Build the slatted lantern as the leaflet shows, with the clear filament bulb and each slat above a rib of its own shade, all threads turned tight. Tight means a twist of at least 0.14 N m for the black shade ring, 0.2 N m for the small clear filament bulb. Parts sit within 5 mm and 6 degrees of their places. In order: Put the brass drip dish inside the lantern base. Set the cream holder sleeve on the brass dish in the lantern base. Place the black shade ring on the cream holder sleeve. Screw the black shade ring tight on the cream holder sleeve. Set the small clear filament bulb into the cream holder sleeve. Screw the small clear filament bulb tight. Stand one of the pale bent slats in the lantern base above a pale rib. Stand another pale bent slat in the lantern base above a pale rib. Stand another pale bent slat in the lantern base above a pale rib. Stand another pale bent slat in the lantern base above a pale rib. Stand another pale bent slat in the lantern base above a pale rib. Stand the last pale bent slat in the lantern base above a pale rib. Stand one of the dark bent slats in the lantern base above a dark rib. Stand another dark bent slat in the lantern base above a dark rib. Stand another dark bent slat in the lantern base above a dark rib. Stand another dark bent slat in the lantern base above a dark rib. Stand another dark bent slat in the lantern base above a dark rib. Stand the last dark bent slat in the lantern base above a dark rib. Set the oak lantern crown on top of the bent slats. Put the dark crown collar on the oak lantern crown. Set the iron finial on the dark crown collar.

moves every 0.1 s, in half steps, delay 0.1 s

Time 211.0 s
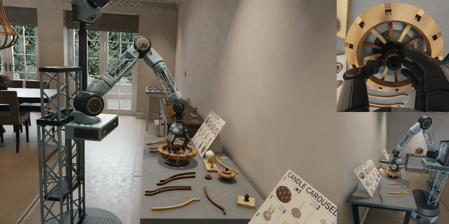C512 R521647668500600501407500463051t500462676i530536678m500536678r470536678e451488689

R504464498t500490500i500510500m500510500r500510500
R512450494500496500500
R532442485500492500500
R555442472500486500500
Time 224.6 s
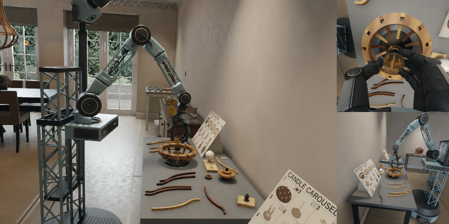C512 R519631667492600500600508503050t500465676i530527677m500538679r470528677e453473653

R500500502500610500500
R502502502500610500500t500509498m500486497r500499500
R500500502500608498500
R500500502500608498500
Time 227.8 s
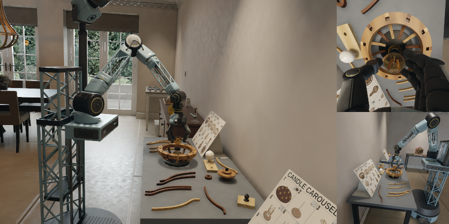C512 R520632668506600499403506525065t500458676i530537677m500546678r470536677e436486699

Rt500495500m500504500
Rm500500499r500504500
R500500500500484500500i500502500m500498500
R502500500500454502500m500497500
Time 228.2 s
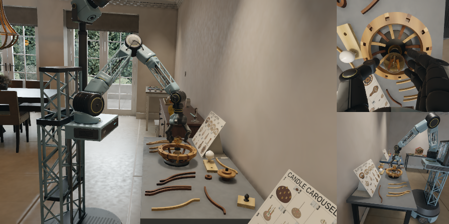C512 R520632668506600499403506524076t500452676i530546678m500551678r470546678e436486699

R502500500500428504500m500497500
R504498500500412506500m500497500
R502498502500402506500
R502498504498396506500
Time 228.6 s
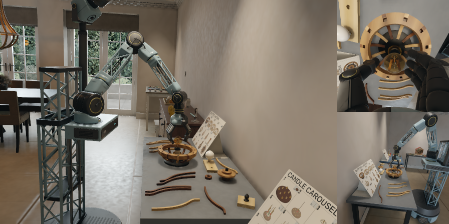C512 R521632668503600502405503470073t500451676i530546678m500548678r470547678e439482691

R500500504498392506500e517486461
R498500504498394502500
R496500502500396500500
R496498500500396500500
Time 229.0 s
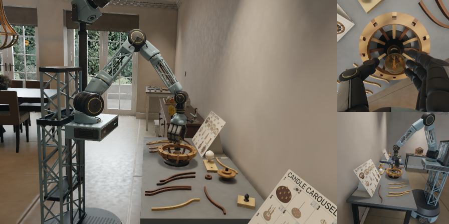C512 R521632669500600501453500412073t500451676i530546678m500547678r470547678e443478682

R496500500500396500500
R496500502500396500500
R494498500502396500500
R496498498502396500500
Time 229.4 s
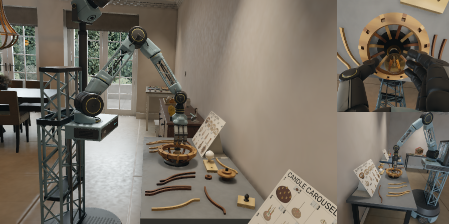C512 R520632669499600500528500404073t500451676i530546678m500547678r470547678e446475671

R498500496500396500500
R496500496500396500500
R496500498500398500500
R498498496500398500500
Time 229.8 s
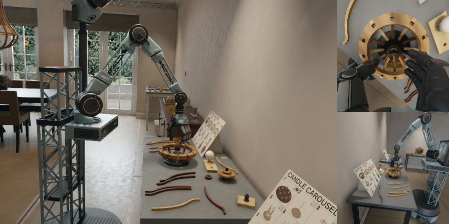C512 R519632668500600500586500450073t500451676i530546678m500547678r470547678e448472661

R498500496500396502500e511496462
R498500494500396502500
R500500494500396500500
R500500494500396500500
